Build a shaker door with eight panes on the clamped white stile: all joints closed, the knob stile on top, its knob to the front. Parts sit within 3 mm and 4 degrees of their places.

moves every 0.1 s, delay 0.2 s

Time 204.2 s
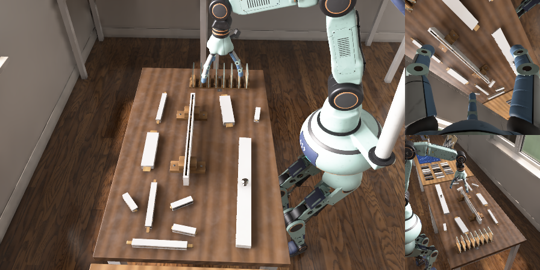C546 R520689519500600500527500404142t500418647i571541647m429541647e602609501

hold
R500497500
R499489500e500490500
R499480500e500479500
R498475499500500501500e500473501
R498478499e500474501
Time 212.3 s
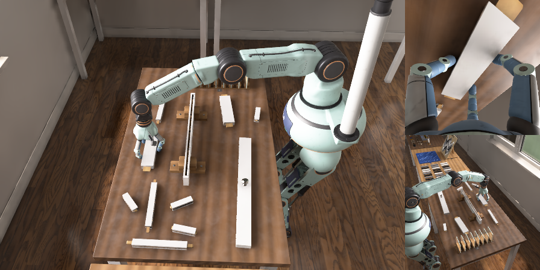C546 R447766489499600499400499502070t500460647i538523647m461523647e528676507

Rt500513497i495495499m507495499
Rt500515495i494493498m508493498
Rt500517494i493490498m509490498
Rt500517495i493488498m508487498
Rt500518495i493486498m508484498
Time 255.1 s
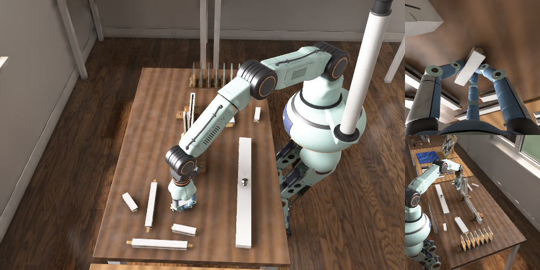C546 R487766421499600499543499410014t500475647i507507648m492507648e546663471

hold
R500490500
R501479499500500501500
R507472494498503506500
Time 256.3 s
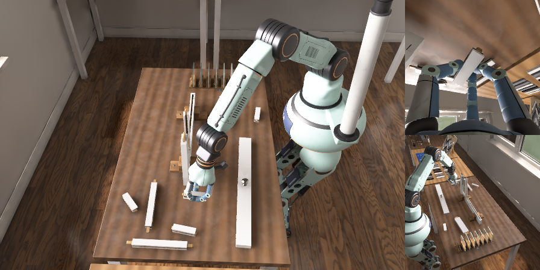C546 R501745419476593473494470405013t500472646i507504646m492504646e560627480

R509491514484525500500
R508492511487521499500
R508494507489516499500
R508495506489514499500
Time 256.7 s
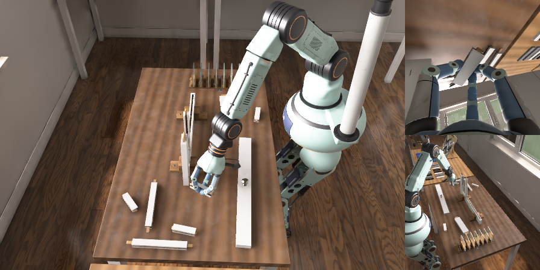C546 R505741424464586462461450423013t500472646i507504646m492504646e564619485

R508493508486516499500
R509491511483520500500
R509490514482523501500
R508490517482524503500
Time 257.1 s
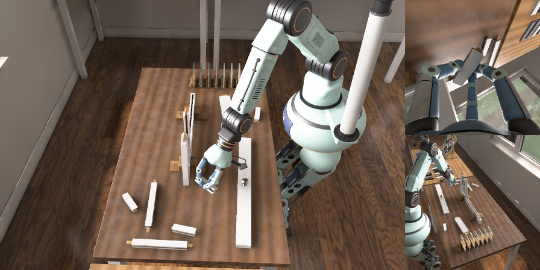C546 R508738427457579456446439443013t500472646i507504646m492504646e567616488

R505489520483524505500
R503488524483524506500
R502489526483523507500
R500489527484523509500
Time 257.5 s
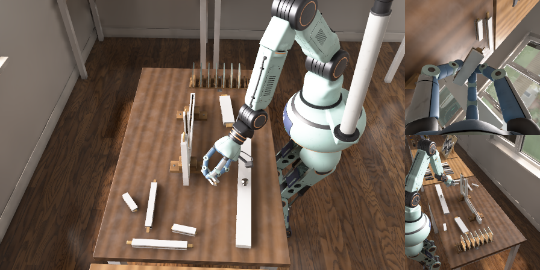C546 R510733435437564456436425484013t500472646i507504646m492504646e570613488

R499488529485522511500
R498488531486522513500
R496488531486522515500
R494489530486521517500
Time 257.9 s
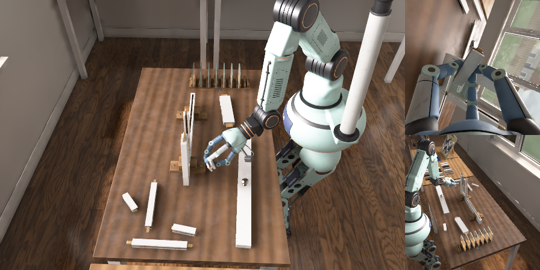C546 R510727448417544467447418523013t500472646i507504646m492504646e569616484

R492491528487519518500
R490493524487518518500
R489495518488515517500
R489497512490512515500
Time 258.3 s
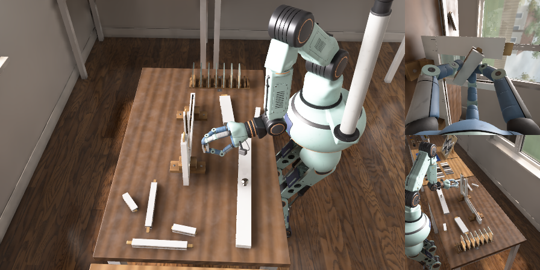C546 R506722462402518488479417552013t500472646i507504646m492504646e565626475

R489498507493507510500
R487499503497503505500
R490500501499501502500
hold
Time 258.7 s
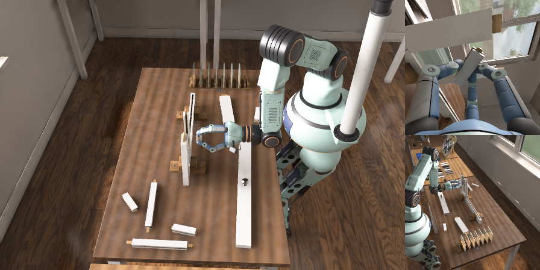C546 R501720467400499501502424564013t500472646i507504646m492504646e560635472

R499500500
hold
hold
hold
hold
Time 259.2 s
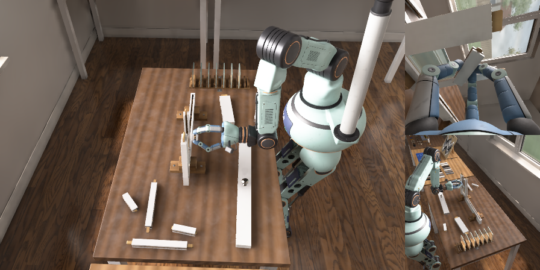C546 R499719467400498502503424565013t500472646i507504646m492504646e559635472

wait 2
R498500500
R496500500500500499500
R496500500
R496500501500500499500
R496501501
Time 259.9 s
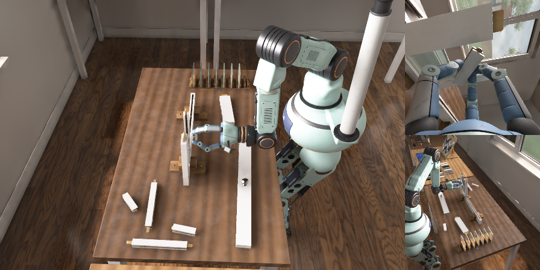C546 R498719467400499502502424565013t500472646i507504646m492504646e559635473

R495500500501500499500
R495500500
R495500501
R495501501
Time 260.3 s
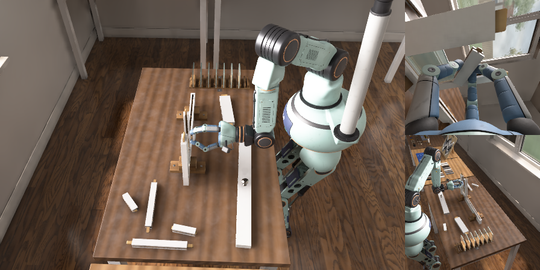C546 R496720467400500502501423564013t500472646i507504646m492504646e558634474

R495500500
R495500500
R495500500
R495500500
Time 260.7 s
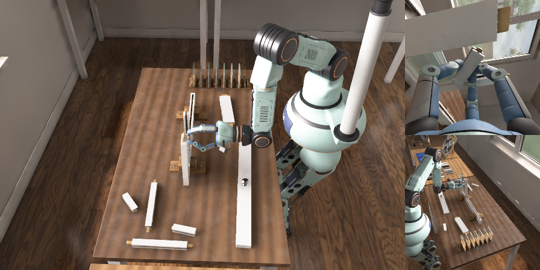C546 R494720467400500502501423564013t500472646i507504646m492504646e558634475

R495500500
R495500500
R496500500501500500500
R498499500508500499500
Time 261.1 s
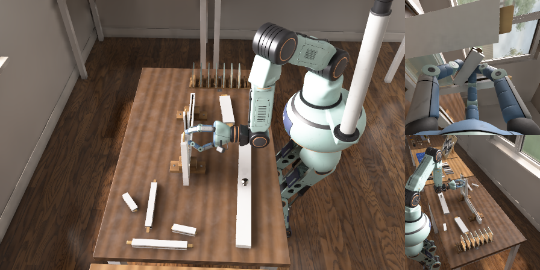C546 R491720467400500502501423564013t500472646i507504646m492504646e557634476

R499499499516500499500
R500500498519500499500
R500501498519500499500
R500501498519500500500
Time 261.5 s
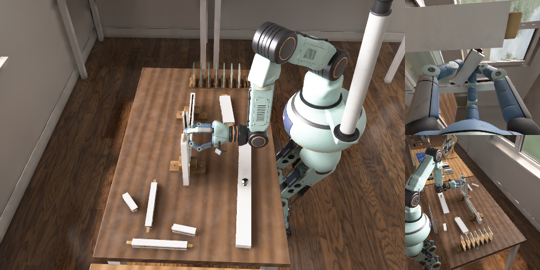C546 R491720467400501502501412548013t500472646i507504646m492504646e557634476

R500501498519499500500
R500502498519499499500
R500502498519500499500
R500502498519500499500
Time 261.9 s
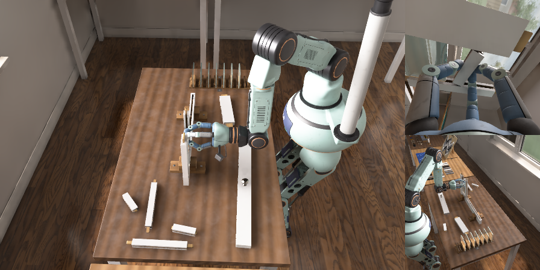C546 R491720466400500502500402521013t500472646i507504646m492504646e557635476

R500502498518500499500
R500501499510500500500
R500500500503500500500
hold
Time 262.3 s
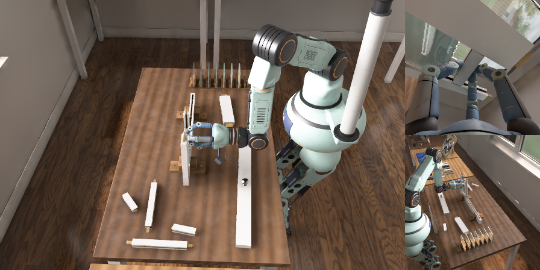C546 R491721465400500502500400497013t500472646i507504646m492504646e557635475

R500500500
Rt500491500i502501500m498501500
Rt500487499i504502500m496502500
Rt500487499i505503500m495503500
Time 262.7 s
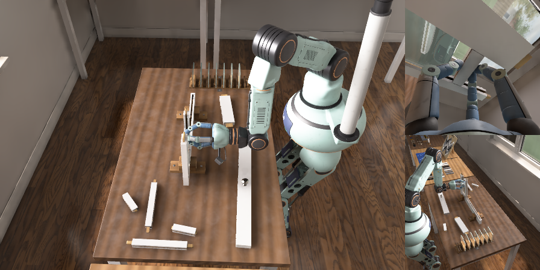C546 R491721465400501502499400497014t500471646i507504646m492503646e557635475

Rt500491499i503502500m497502500
Rt500500501i499500500m501500500
Rt500505501
Rt500510502
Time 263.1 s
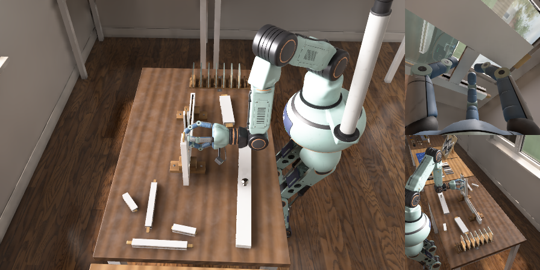C546 R491721465400500502499400497027t500461645i511506646m488506646e557635475

Rt500510501
Rt500502500
Rt500496499
Rt500492498i499499500m501499500
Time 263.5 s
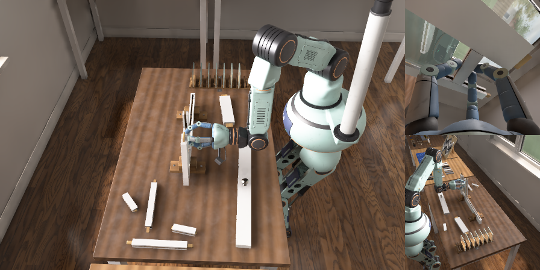C546 R491721465400501502499400497019t500469647i509505646m490505646e557635475

Rt500494499
Rt500499500
Rt500503501
Rt500505501
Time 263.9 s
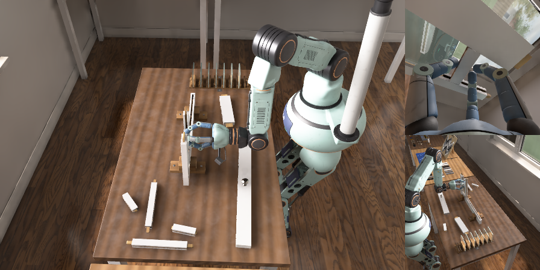C546 R491721465400501502499400497022t500462646i508505646m491504646e557635475

R503500500t500502500
R507500500499500501500
R509500500498500501500t500499500
R507500500498500500500
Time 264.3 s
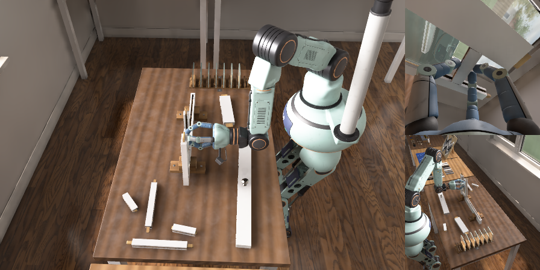C546 R493721465400500502500400498020t500465646i508505646m491504646e557636474

R504503500
R502507500
R500510500
R500510500
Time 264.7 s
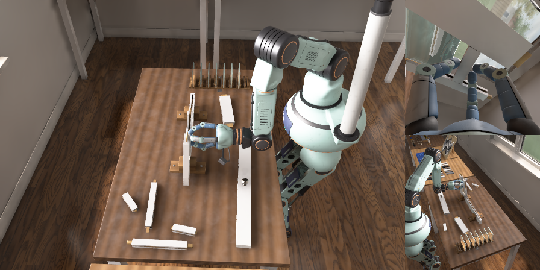C546 R494722465400500502500400499020t500465647i508505646m491504646e557637473

R500510500
R500509500
R500506500
R501504500m500500501
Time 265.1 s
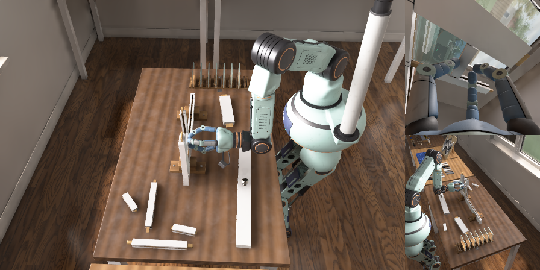C546 R494727465400500502500400499020t500465647i508505646m491504646e556641471

R504502500t500499500
R508501500
R513500500
R516500500
